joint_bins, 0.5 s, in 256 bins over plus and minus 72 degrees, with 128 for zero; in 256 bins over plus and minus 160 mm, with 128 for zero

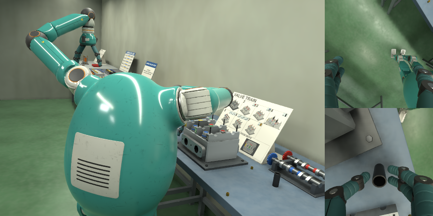R joints 89 31 -76 79 87 -85 -49, 497 -25 904, 0 0 -100, -43 91 0, 32, tips 0 -25 146, 12 24 147, -12 24 147. L joints 147 100 -106 95 -62 115 -65, 337 429 1256, 0 0 -100, 0 -100 0, 126, tips 0 75 145, 12 -74 147, -12 -74 147. Torso joints 483. Base. Camera -881 -451 1400, 91 33 -24, 36 -93 7

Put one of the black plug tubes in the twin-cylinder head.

128 128 128 128 128 128 128 25 128 135 128 128 122 128 128 122 128 128 128 128 128 128 128 128 255 128 128 128 128 128 128 128 128 128 128 128 128 128
